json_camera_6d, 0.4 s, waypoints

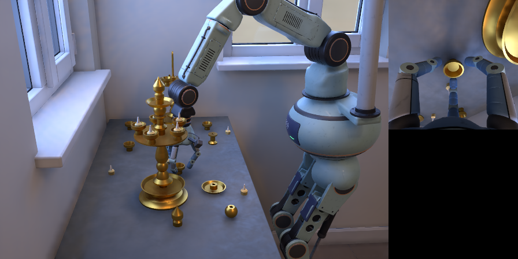R -50 119 1302, -6 92 40, -99 1 -17, 52, tips 0 -34 146, 29 17 147, -29 17 146. Base. Camera 648, -1 -92 -39
{"arm": {"position": [-0.050, 0.119, 1.302], "rotation": [0.159, 0.401, -0.902, -0.985, 0.007, -0.170], "gripper": 0.052, "thumb": [0.000, -0.034, 0.146], "index": [0.029, 0.017, 0.147], "middle": [-0.029, 0.017, 0.146]}, "base": [0.000, 0.000, 0.000]}

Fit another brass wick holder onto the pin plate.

{"arm": {"position": [-0.049, 0.119, 1.302], "rotation": [0.149, 0.409, -0.900, -0.987, 0.003, -0.162], "gripper": 0.042, "thumb": [0.000, -0.030, 0.146], "index": [0.025, 0.015, 0.147], "middle": [-0.025, 0.014, 0.146]}, "base": [0.000, 0.000, 0.000]}
